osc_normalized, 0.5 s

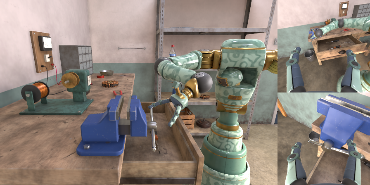R 549 -285 969, 61 -63 -49, -62 -76 20, 83, tips 0 -50 96, 0 49 97. L 331 124 1152, 21 -96 -21, -97 -18 -17, 83, tips 0 50 96, 0 -49 97. Camera 992 -191 1162, -90 -33 -27, -34 94 0

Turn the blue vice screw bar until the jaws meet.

[-0.142, -0.078, -0.281, 0.000, 0.000, 0.000, -1.00, 0.000, 0.000, 0.000, 0.000, 0.000, 0.000, 0.000, 0.000, 0.000, 0.000, 0.000, 0.000, -1.00, 0.000, 0.000, 0.000, 0.000, 0.000, 0.000]
